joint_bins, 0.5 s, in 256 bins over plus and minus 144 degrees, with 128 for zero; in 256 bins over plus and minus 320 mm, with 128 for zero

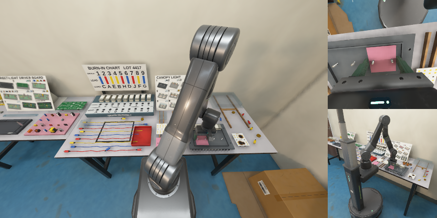R joints 37 38 116 -1 26 -36, 293 -257 46, 0 0 -100, 1 100 0, 80. Torso joints 465. Base. Head 0 45. Camera -87 -2 709, 71 0 -71, 0 -100 0

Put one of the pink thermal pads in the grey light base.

128 128 128 128 128 128 219 128 128 128 128 128 128
